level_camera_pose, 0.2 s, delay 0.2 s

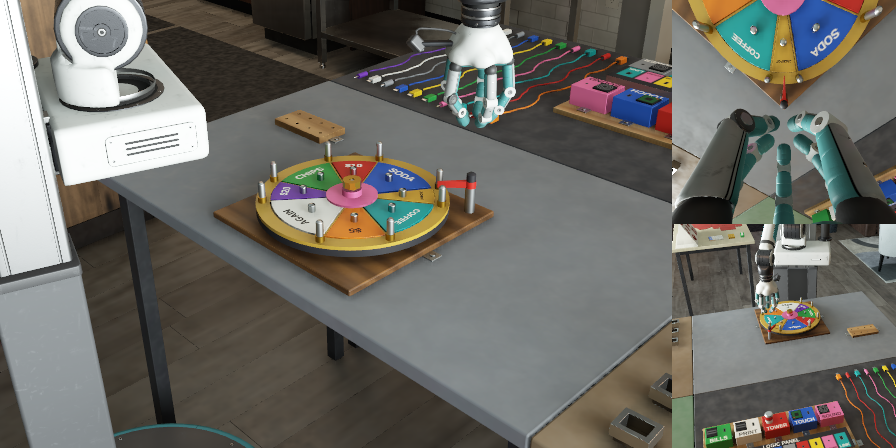R 212 535 1283, 1 100 0, 83 0 55, 26, tips 0 -22 146, 20 -7 146, 12 16 146, -12 16 146, -19 -6 147. Base. Camera 725, -1 50 87, 100 2 0
R553634571501600500583500555026t500500500i500500500m500500500r500500500l500500500 B500500500

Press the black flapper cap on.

R553632571500600500583500555050t500489500i512497500m507510500r492511500l488496500
